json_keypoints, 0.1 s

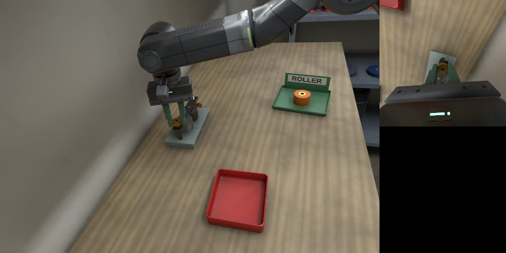R 764 95 89, 0 0 -100, 92 39 0, 25. Base. Camera 461 625 526, 36 -71 -61, -93 -35 -14
{"arm": {"points": [764.1, 95.6, 208.9, 743.2, 86.6, 88.9, 785.1, 104.2, 88.9]}, "base": [0.0, 0.0, 0.000]}

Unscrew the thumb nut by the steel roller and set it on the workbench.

{"arm": {"points": [764.3, 95.6, 208.9, 757.8, 87.8, 88.9, 770.8, 103.0, 88.9]}}
